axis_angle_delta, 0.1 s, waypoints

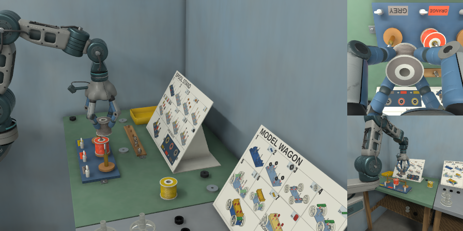R 557 -31 988, 0 0 -100, 54 84 0, 46, tips 0 -33 156, 32 0 157, 0 32 156, -33 0 157. Base. Camera 698 -1315 1544, 8 92 -39, 100 -9 0

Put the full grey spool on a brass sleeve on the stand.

position: 0.3 -3.6 -1.6; rotation: 0.53 0.82 -0.23 0.1; gripper: 3.2; thumb: 0.0 0.9 -0.3; index: -1.6 0.0 -0.7; middle: 0.0 -1.5 -0.6; ring: 1.6 0.0 -0.6
